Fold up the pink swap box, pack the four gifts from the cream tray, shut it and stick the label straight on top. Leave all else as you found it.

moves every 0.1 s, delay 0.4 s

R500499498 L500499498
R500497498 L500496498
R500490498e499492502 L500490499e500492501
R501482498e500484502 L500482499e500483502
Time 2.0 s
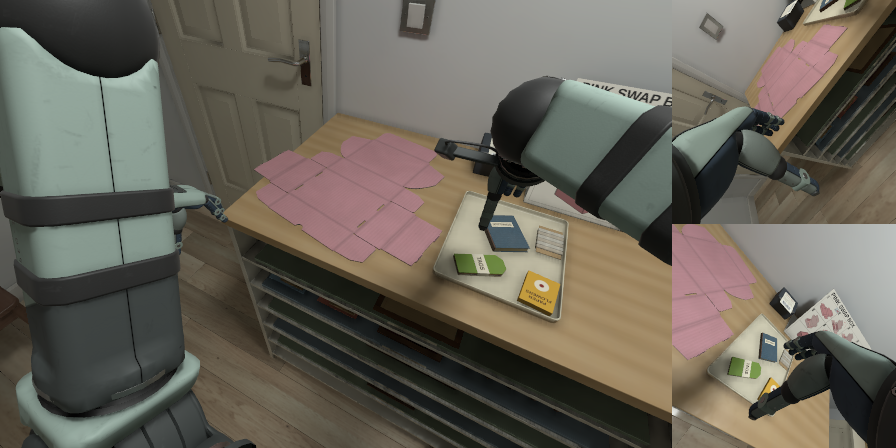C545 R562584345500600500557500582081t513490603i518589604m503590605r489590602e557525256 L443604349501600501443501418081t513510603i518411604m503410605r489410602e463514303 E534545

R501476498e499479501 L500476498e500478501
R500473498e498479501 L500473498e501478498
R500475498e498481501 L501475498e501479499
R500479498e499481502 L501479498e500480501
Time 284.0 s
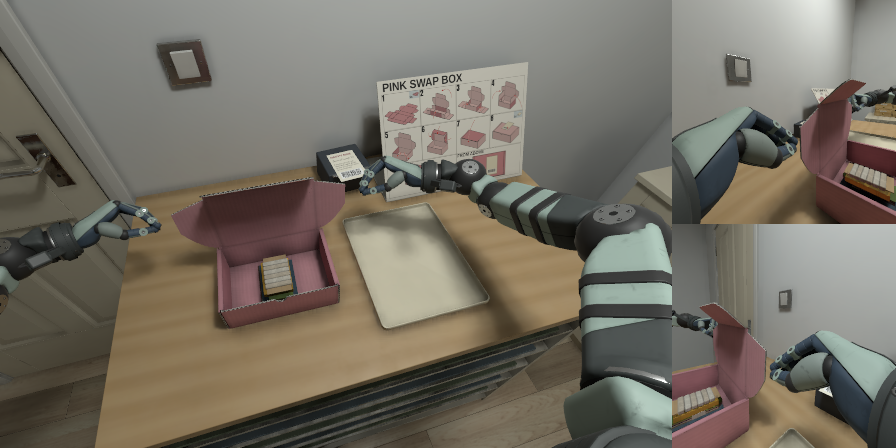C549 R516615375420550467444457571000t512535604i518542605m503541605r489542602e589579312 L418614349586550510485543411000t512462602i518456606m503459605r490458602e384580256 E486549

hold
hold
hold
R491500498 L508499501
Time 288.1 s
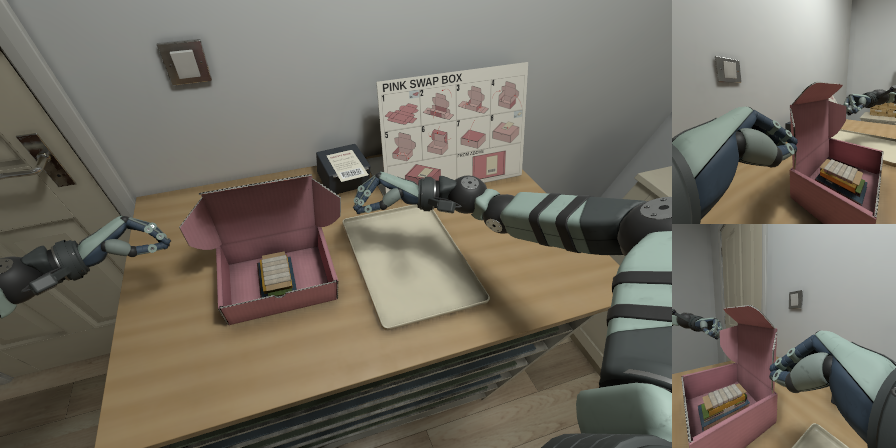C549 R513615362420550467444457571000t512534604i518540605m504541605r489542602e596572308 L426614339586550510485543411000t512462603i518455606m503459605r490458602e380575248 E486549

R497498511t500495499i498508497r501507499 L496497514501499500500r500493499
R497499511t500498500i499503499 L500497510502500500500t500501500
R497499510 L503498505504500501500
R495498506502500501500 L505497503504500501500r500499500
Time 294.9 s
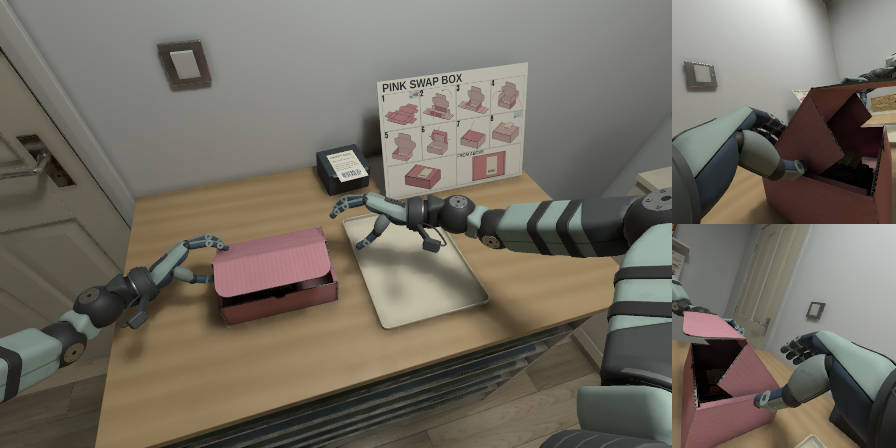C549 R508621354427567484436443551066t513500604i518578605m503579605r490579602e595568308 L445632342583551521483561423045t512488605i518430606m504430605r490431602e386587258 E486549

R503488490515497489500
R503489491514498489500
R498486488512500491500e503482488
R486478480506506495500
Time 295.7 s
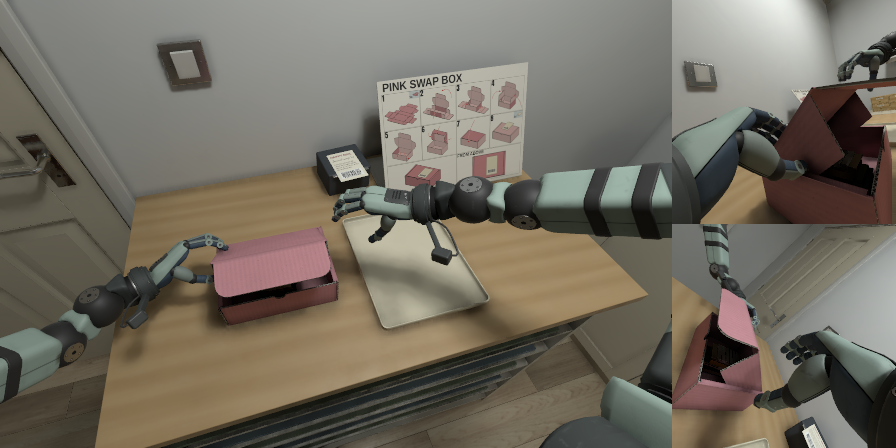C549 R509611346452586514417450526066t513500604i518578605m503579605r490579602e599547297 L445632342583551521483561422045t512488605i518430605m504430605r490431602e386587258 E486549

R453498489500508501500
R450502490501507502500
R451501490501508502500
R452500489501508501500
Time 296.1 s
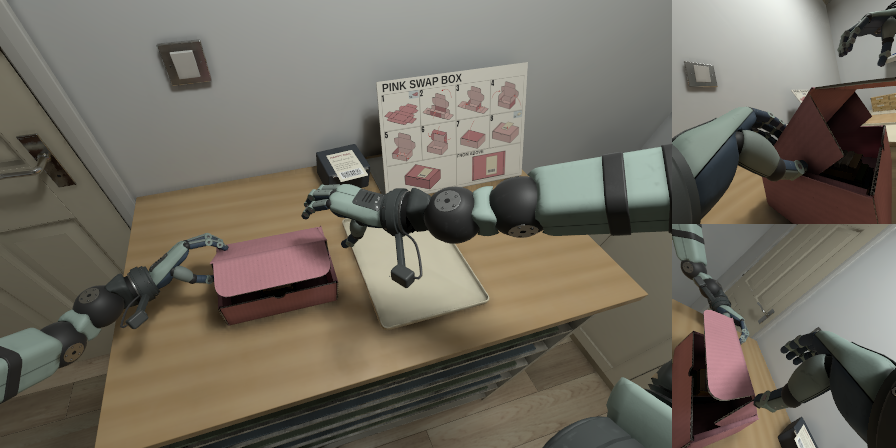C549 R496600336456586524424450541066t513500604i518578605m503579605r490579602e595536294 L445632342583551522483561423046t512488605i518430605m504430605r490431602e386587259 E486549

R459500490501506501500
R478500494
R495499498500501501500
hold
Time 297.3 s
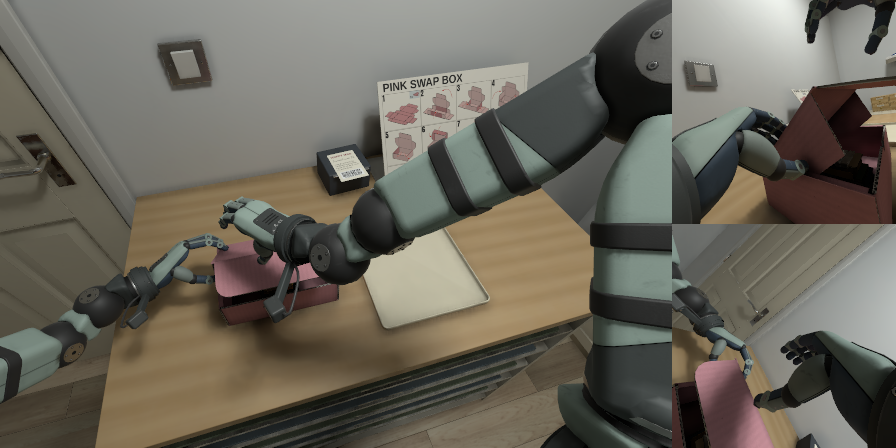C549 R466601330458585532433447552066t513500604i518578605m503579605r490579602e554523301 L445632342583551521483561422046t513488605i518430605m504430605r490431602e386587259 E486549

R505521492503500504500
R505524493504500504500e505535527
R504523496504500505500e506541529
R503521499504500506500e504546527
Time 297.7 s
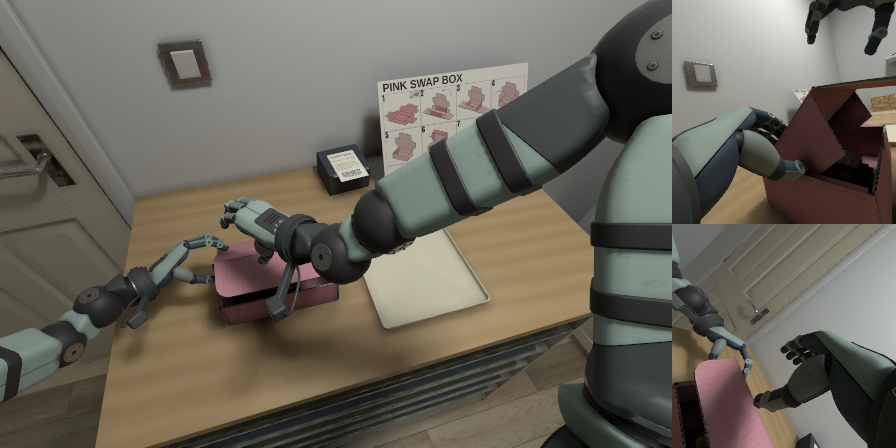C549 R466601330458585532433447551066t513500604i518578605m503579605r490579602e554523301 L445632342583551521483561422046t513488605i518430605m504430605r490431602e386587259 E486549

R502519504504500506500e502546523
R501517510
R498515514500500500500
R494515514497499494500
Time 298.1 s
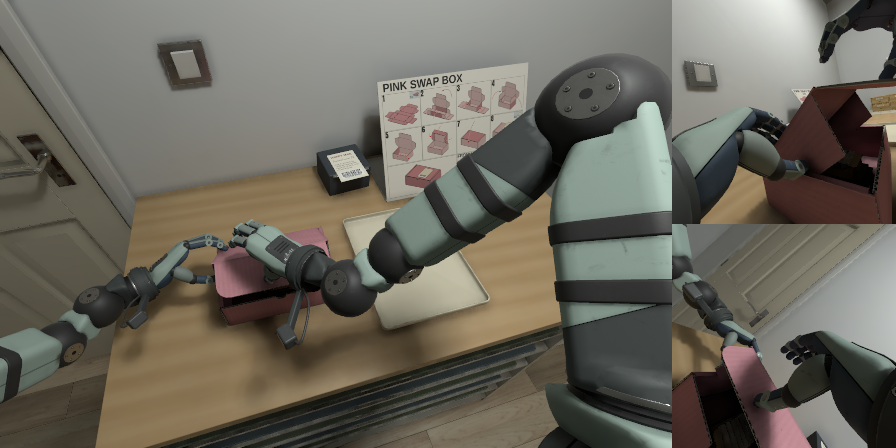C549 R467612327452580536437440548065t513500604i518579605m503579605r490579602e556537311 L445633342583551521483561422046t513488605i518430605m504430605r490431602e386587259 E486549

R492516513493499490500t497500500
R494517511490500488500
R496519507490500487500t497502500 Lt499505500i500498500m500497500r500497500
R497519504490500486500 Lt499504500i500500501m500499500r500499500
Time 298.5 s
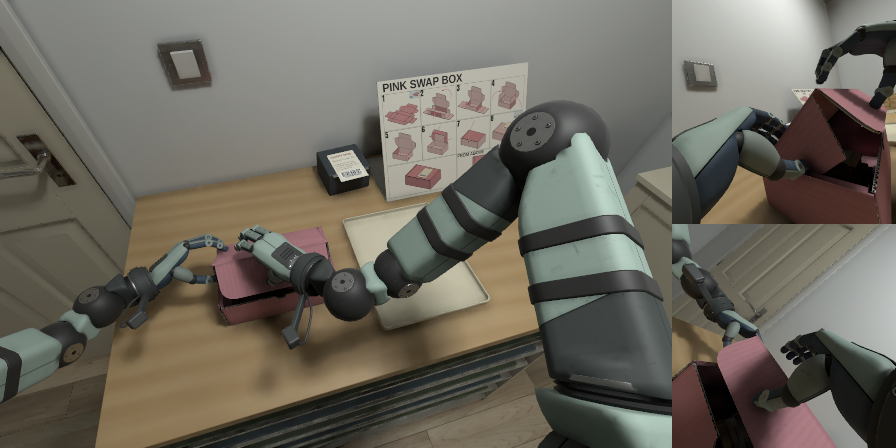C549 R467619332450578537438438548066t515500604i518579605m503579605r490579602e555550317 L445632342583551521483560422045t513488604i518431605m504431605r490431602e386587259 E486549

R497518503490500486500t497503500 Lt499508500i500498500m500497500r500497500
R497514503490500486500t497504501 Lt499509500
R498509503491500487500t496505501 Lt499510500
R499506501494500491500 Lt498511500
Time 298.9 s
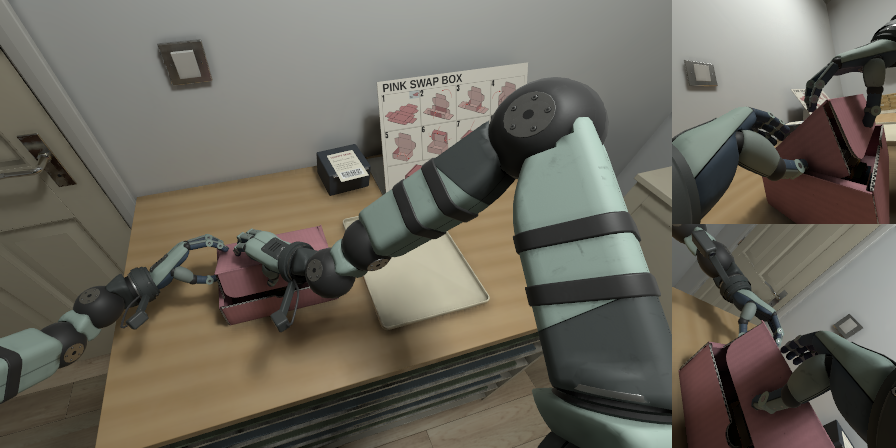C549 R465627336466591525428458555068t514498604i518579605m503579605r490579602e549543315 L445633342583551521483560422044t513487604i518430605m504430605r489430602e386587259 E486549

R500504500t498506501i500497501r500499500 Lt498511499
Rt500510501i500494501m500497500r500496500
Rt500511501i500493501r500495500 Lt497511499
R501502499t500511501 L499500499t496511499
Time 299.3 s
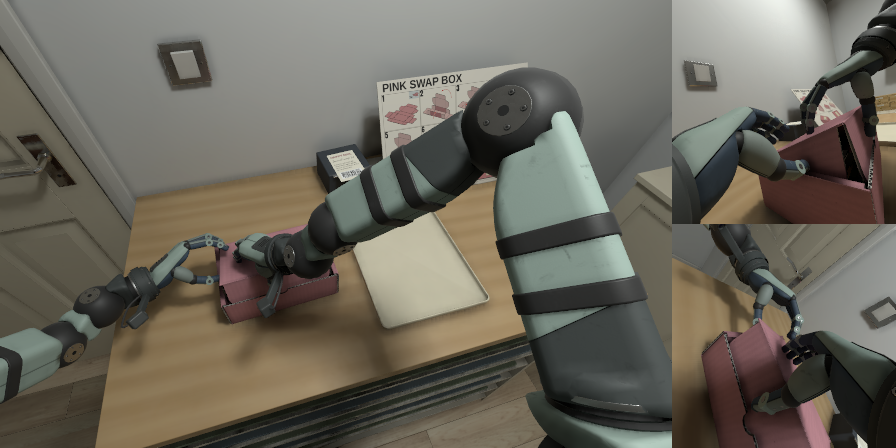C549 R464632337484598512422480560071t512497604i518581605m503580605r490579602e541540312 L445633342583551521483560422048t514489605i518429605m504428605r489428602e386587259 E486549

R504502497498497497500t500507501i500497501m500500501r500502501 L489494495497497500500t496511500
R506502496497496495500t500498500i500504500m500505500r500510501 L478488491495494499500t495510499
R507502495496496494500t499492499i500504500m500508500r500514500 L477484489497495501500t498502500
R508502494496495494500t498490498i500506499m500508499 L483484488500498505500t501495500
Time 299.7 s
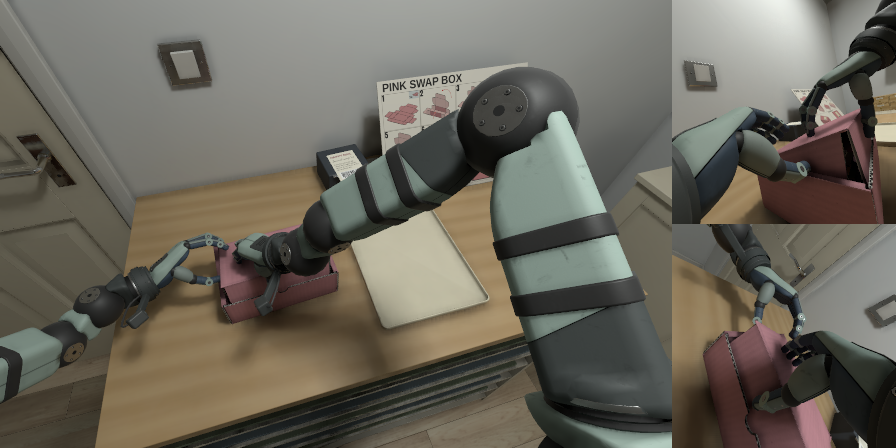C549 R464632337485598511422481560069t513498605i518580605m503579605r490575602e540539312 L445632342583551521483560422050t515491604i518429605m504428605r489428602e386587259 E486549

R508502494496495494500i500504499m500506500 L491485488504502510500t502493501
R507503494496496494500i500502499m501504500 L496488488508505514500
R504504495496498494500t500499500 L498489488509506515500
R501504496495499494500i500497501m501498501 L497489487509505515500
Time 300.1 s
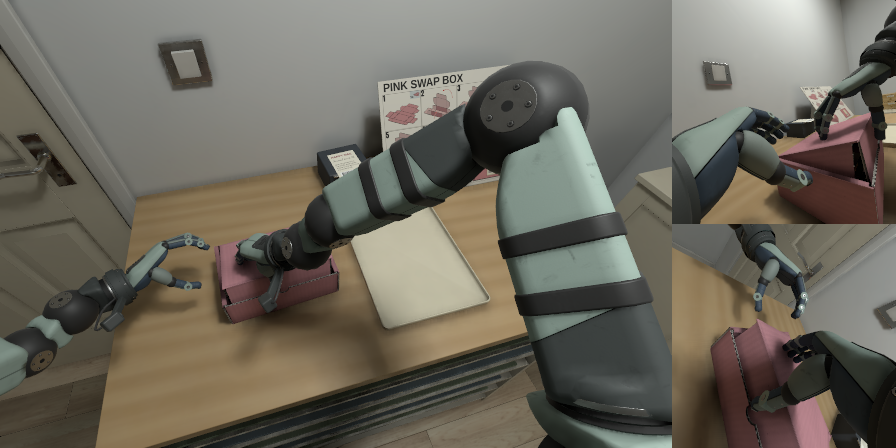C549 R466632336491599507419488557079t513494604i518586605m503586605r490586603e541538311 L437628339581553524487557419059t511500604i518429605m504428605r489428602e383582252 E486549

R500504497495499494500m501497501 L498490486509505515500
R500505497496499493500i500497501m501496501 L498490486510506516500
R500505497496499493500i500498501m501495501 L498490486510506516500e497487485
R500505498495499494500 L498491486509506515500e497490484
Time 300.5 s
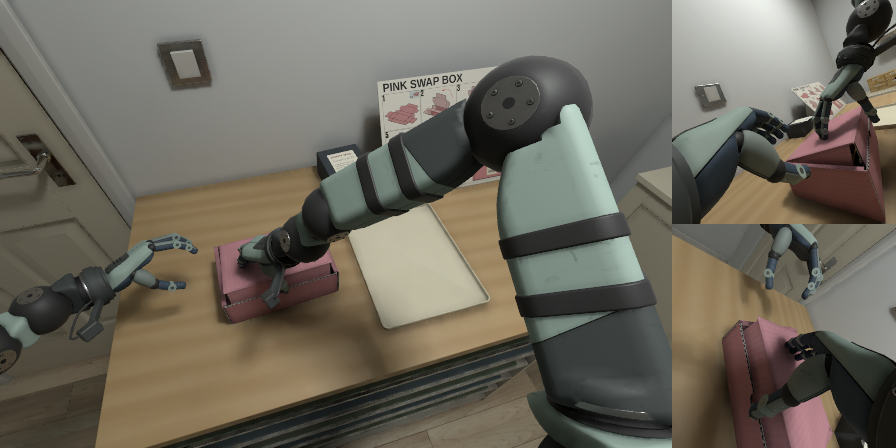C549 R468633334497600502416497555081t512490603i518591603m503593605r490588602e540537310 L434624334572564525473560425053t512494605i518429605m504428605r489428602e379574246 E486549

R500506498495499494500m501494501 L498492486509506516500
R501505498496499494500m501494501 L499493487508505515500
R501503497497499496500 L500495491505503509500
Rm500495501
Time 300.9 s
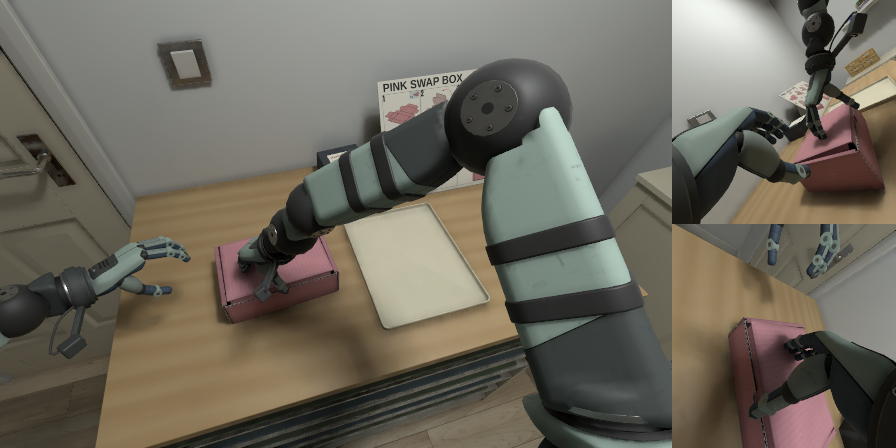C549 R468634334506600496417507555081t512490603i518588604m503592605r490588602e536537309 L432620329558576531453562437053t512494605i518429605m504428605r489428602e378567239 E486549

hold
hold
hold
Rm500496501
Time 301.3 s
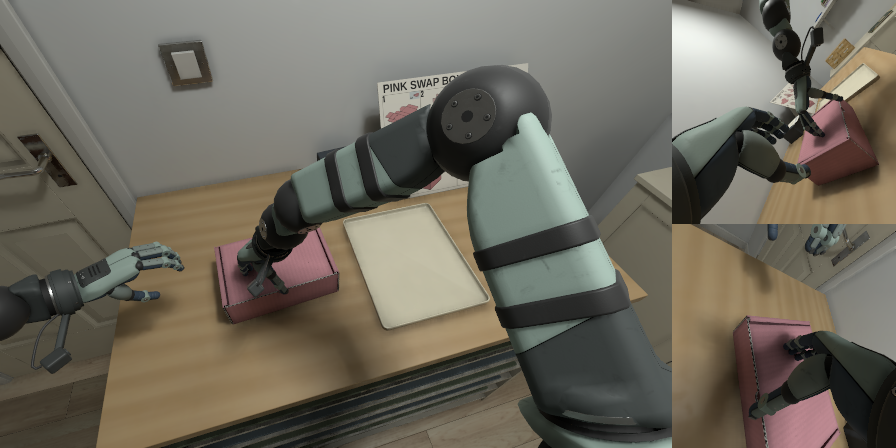C549 R468636334514599491417516554081t512490603i518588604m504589605r490588602e533538309 L431618324544582537437557448053t512493605i518429605m504428605r489428602e377564233 E486549

L502499500
hold
hold
hold
R504488498t500503501i500494501m500495501r500497500 L500499501500501500500i500501500r500501500
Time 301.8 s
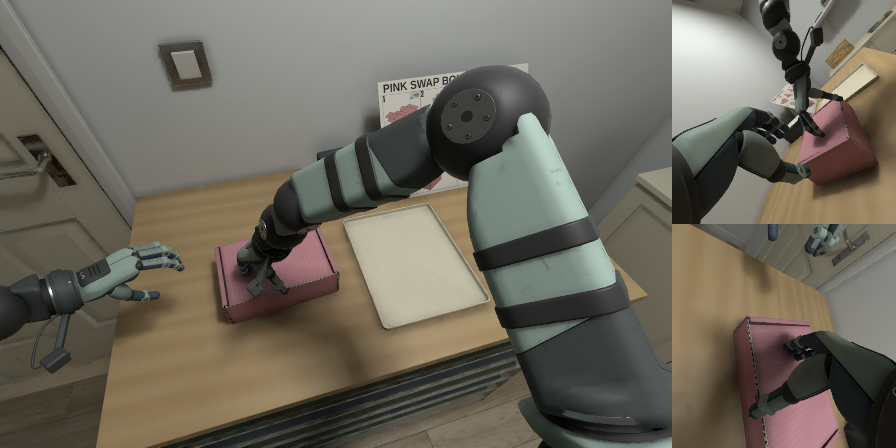C549 R467636334514599491417516554081t512490603i518588604m504588605r490588602e533538309 L431618324544582536437557448053t512493605i518429605m504428605r489428602e377564233 E486549

R508475500500499500500t500506501i500490501m500492500r500494500 L499499504500502501500t501494500i500504500m500502500
R516473507502501506500t500509501i500488501m500492500r500491500 L499498504499502501500t500499500i500501500m500501500
R526480512504503512500t500511501i500489500m500490500r500489500e545495505 L499498504499502501500t500497500i500502500m500502500
R533485517506504516500t500511500i500489500m500490500r500489500 L499499505500502501500t500501500i500498500m499500500
R535487519506504517500t500511500i500490500m500489500r500489500 L499499505500502501500t500501500
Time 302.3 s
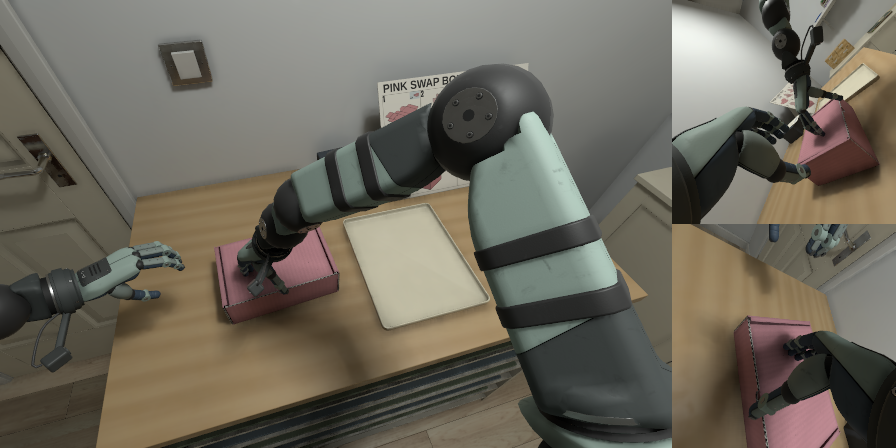C549 R468634334514599491417517554081t513490603i518586605m504586606r490588602e533536308 L431618324545582536437557448053t512494605i518429605m504428605r489428602e377564233 E486549

R534488518506504518500t500510500i500490500m500489500r500489500 L498500504499502501500m500499500
R534488518506504518500t500510500i500496500m500489500r500489500 L498500504499502501500
R533489520506504517500t500509500i500495500m500495500r500495500 L498499504500502501500
R531491523506504518500t500502499i500496499m500499499r500496500 L498499504500502501500
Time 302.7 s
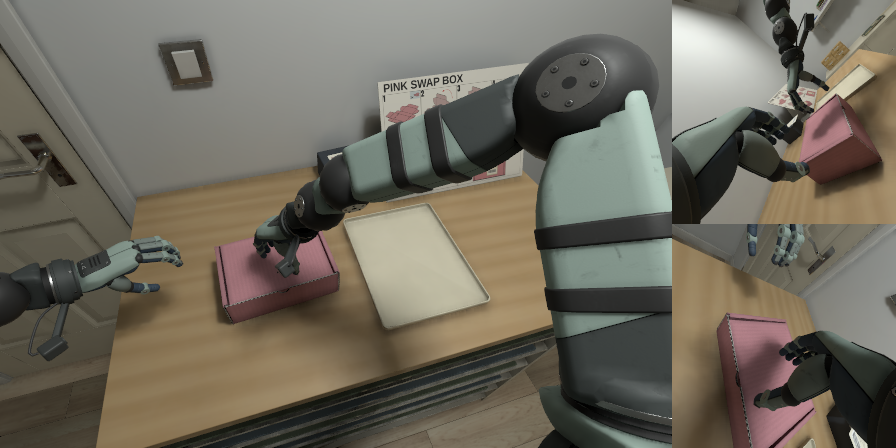C549 R477625339499600496418501557058t513502605i518572606m504574606r490575602e551533309 L430618327545583534434556450048t513491605i518431605m504430605r489429602e378563237 E486549

R526495529506504518500t501514497i500488498m500495498 L498499504499502501500
R523499536506504518500t500501500i500499500m500498500 L498499504499502501500
R520500538506504517500t500505499i500498500m500498500 L498499505500502501500
R520500538507504517500t499497501i500505501m500501501 L498499505500502501500
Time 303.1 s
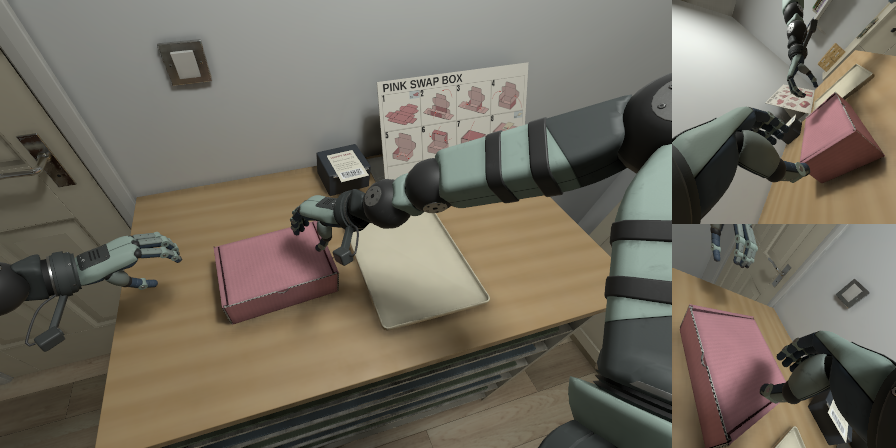C549 R490619348472596506425474561036t513514605i518563606m504562606r490563602e576539308 L428618329545584532432555452050t513492605i518429605m503429605r489429602e379562240 E486549

R520499537507504518500 L497499504499502501500
R520500537506504518500 L497499503499502501500
R519500537506505518500 L498499504500502501500
R519500537507505518500t500499500 L498500504500502501500
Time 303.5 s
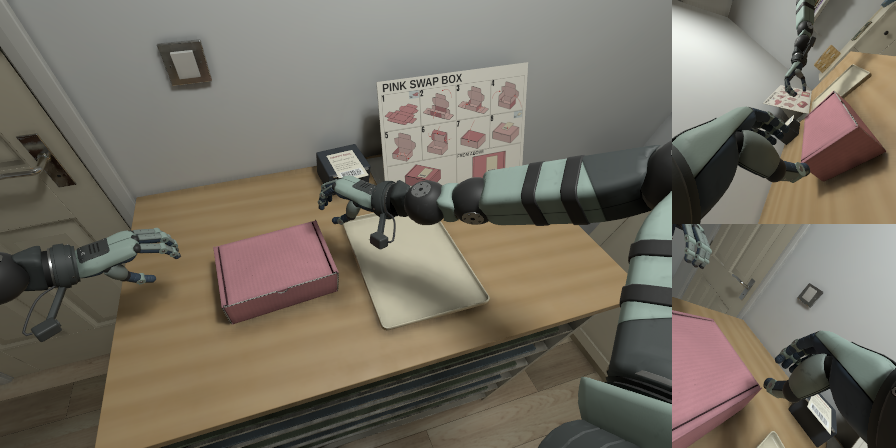C549 R499618363448584517439450561026t513520604i518558605m504560605r490562602e589553308 L427618331544585530429553453050t513492605i518429605m503429605r489429602e379561243 E486549

R519500537507504518500 L497500504
R518503535506504517500 L497499504499502501500
R517514528504503512500 L498499503
R515524522e472555501 L498499503500502501500
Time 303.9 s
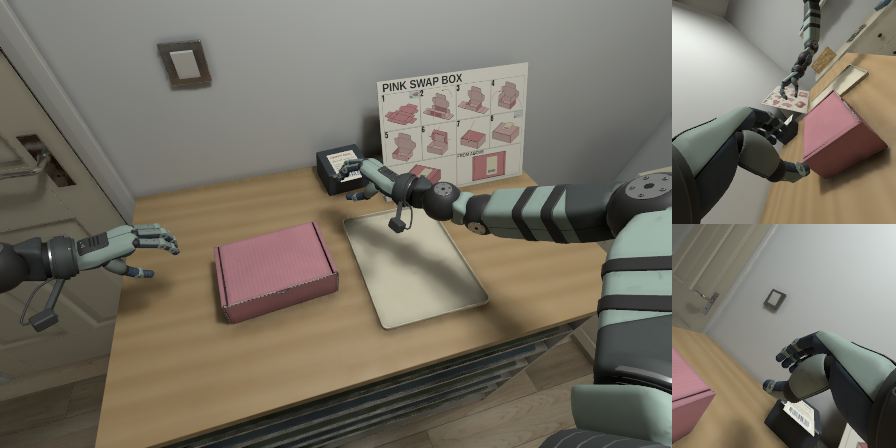C549 R507617381430566528458431559029t512519604i518560606m504560605r490561602e590568311 L425618333544586527427552455050t513492605i518429605m503429605r489429602e380561246 E486549

R512522514501501502500e477545496 L499499502
R508513506 L500499500
hold
hold
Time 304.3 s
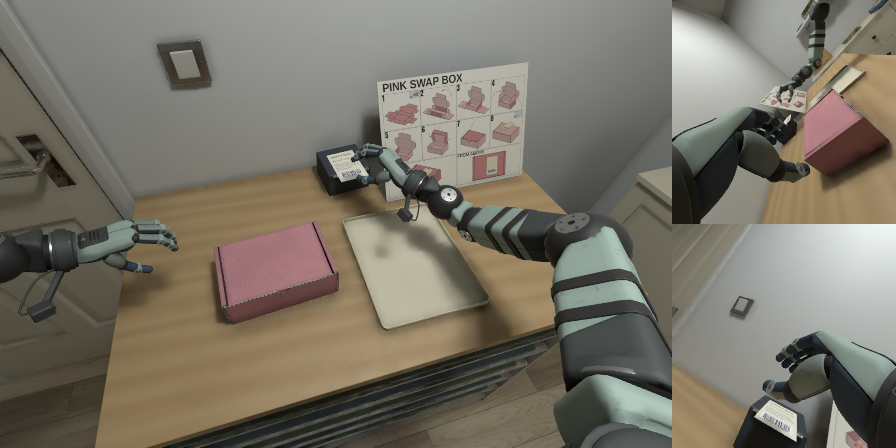C549 R515620396418545536479419554030t512518604i518560606m504561605r490561602e581588314 L424618335544586525426550456050t513492605i518429605m503429605r489429602e382561248 E486549

hold
hold
hold
R500498498 L499499499
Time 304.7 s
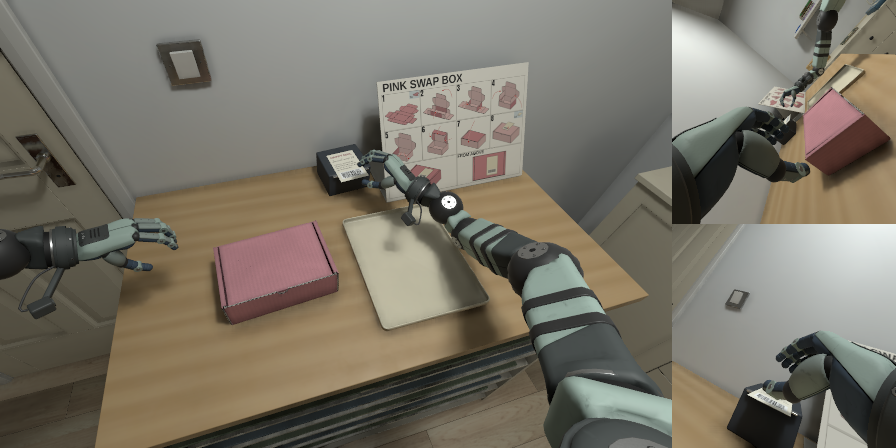C549 R518626400418544536480418554030t512518604i518560606m504561605r490561602e576600313 L424618336543587525425550457050t513492605i518429605m503429605r489429602e382561249 E486549

hold
L500500498
hold
hold
R500498498
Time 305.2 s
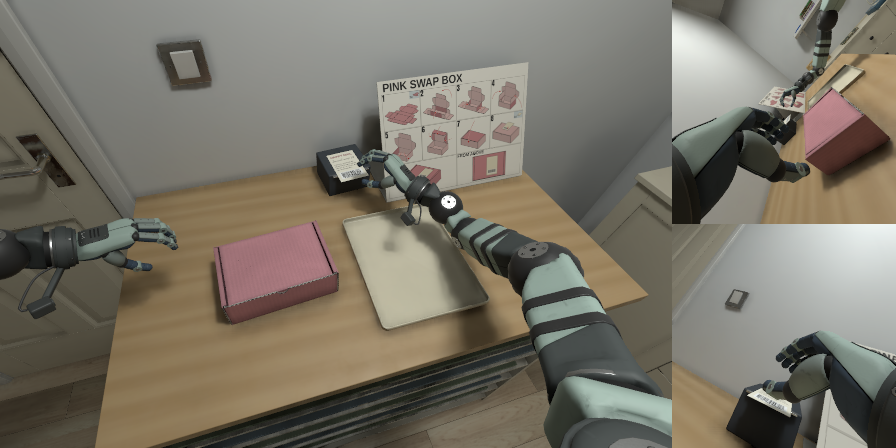C549 R518626401418544537481418554030t512518604i518560606m504561605r490561602e576600313 L424618336543587525425550457050t513492605i518429605m503429605r489429602e382561249 E486549

L501498499
Re500501501 Le501504502
Re503501502 Le501506501
hold
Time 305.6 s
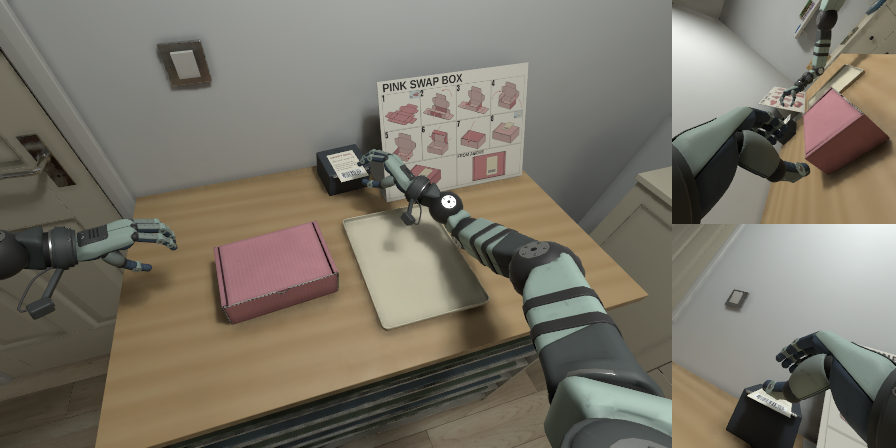C549 R518626401418544537481418554030t512518604i518560606m504561605r490561602e576600313 L423618336543587525425550457050t513492605i518429605m503429605r489429602e382561249 E486549

Re505501501 Le500508500
R501497498e507502501 Le500511498
Re507503501 L500499499e501512498
R500497499e506503501 Le501511499
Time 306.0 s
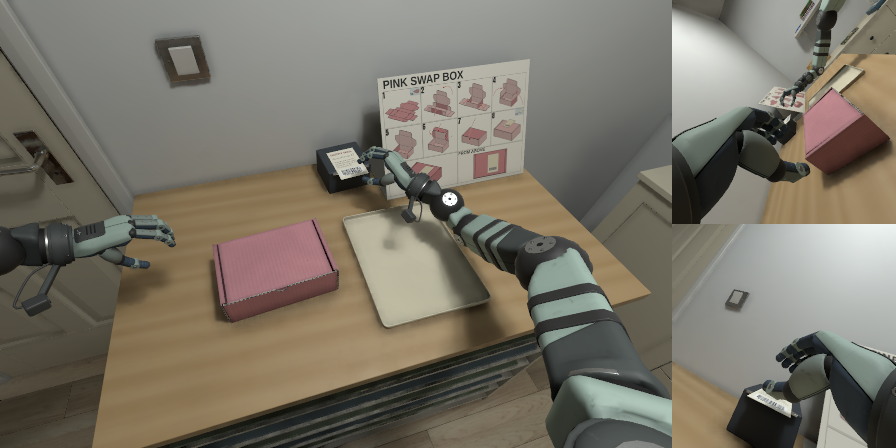C549 R518623401418544537481418554030t512518604i518560606m504561605r490561602e577597313 L424615336543587525425550457050t513492605i518429605m503429605r489429602e382560249 E486549

Re505505501 Le502512499
Re506505500 Le502513499
Re506506500 Le502514499
Re505507500 Le501515499
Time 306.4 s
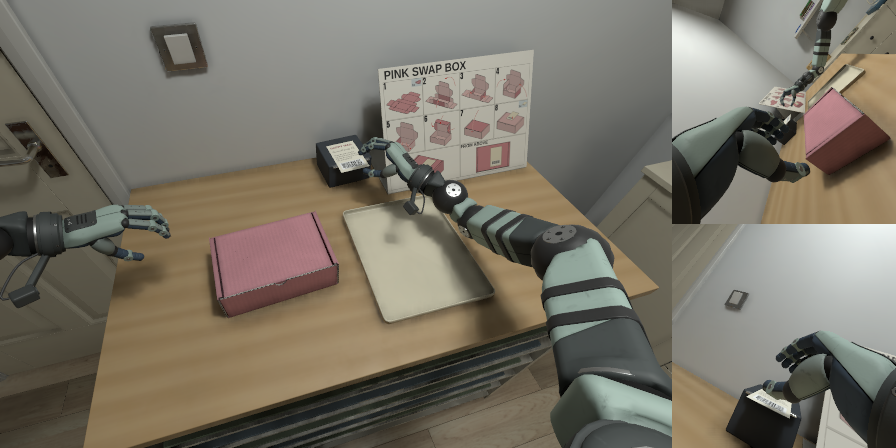C549 R518617401418544537481418554030t512518604i518560606m504561605r490561602e581591314 L423609336543587525425550457050t513492605i518429605m503429605r489429602e382557247 E486549

Re504508499 Le501515499
Re503508499 L500499499e502514500
Re503508499 Le503514500
R500499499e503508499 Le502514501
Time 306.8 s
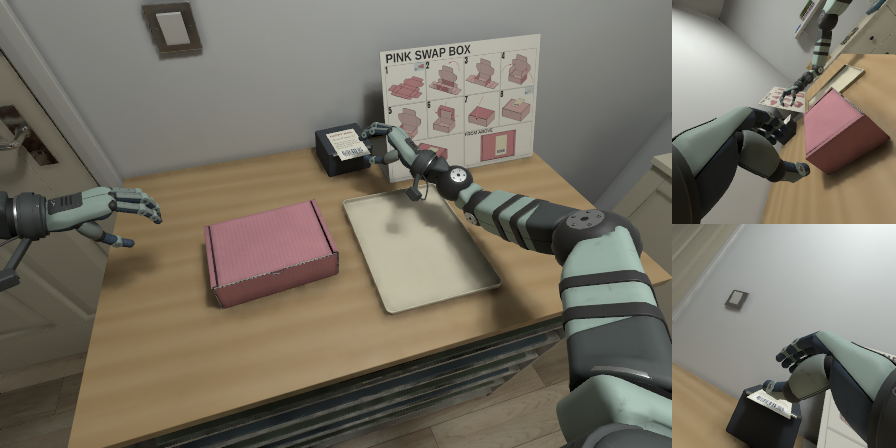C549 R518608400418544537481418554030t512518604i518560606m504561605r490561602e584584314 L424601336543587525425550457050t513492605i518429605m503429605r489429602e382554246 E486549

Re502508499 Le502512501
Re501507500 Le502510502
R501500499e500507500 L500500499e502510502
Re500506500 Le501508502
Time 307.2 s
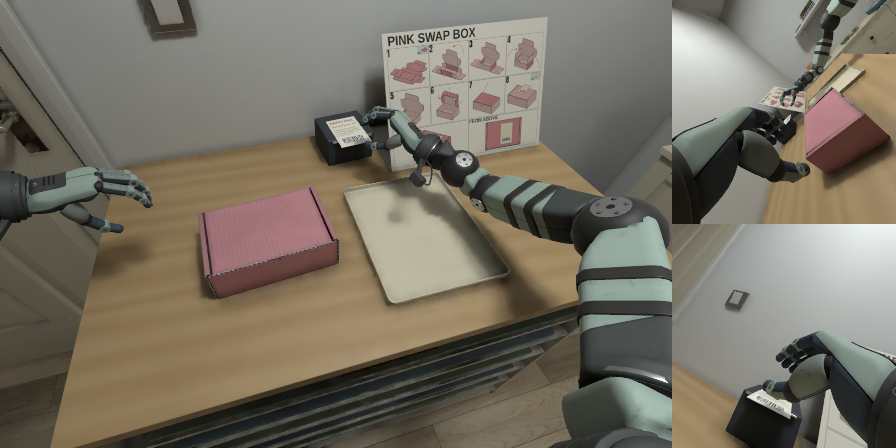C549 R518598400418544537480418554030t512518604i518560606m504561605r490561602e587576313 L423590336543587525425550457050t513492605i518429605m503429605r489429602e383550244 E486549

Re500505500 Le501506503
hold
hold
hold
